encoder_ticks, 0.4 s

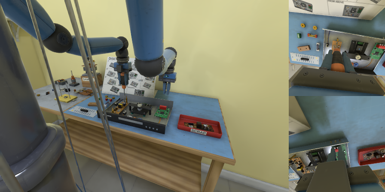R joints 25 10 85 0 -95 0, 460 -393 114, 0 0 -100, -42 -91 0, 11. L joints -39 34 57 0 -91 -165, 504 -133 162, 0 0 -100, -42 -91 0, 29. Torso joints 836. Base. Camera -272 -214 436, 90 -6 -43, -6 -100 1
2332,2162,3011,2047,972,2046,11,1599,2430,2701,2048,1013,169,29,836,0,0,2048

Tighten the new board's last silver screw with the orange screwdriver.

2332,2162,3010,2047,972,2046,11,1600,2432,2701,2049,1010,685,0,836,0,0,2048
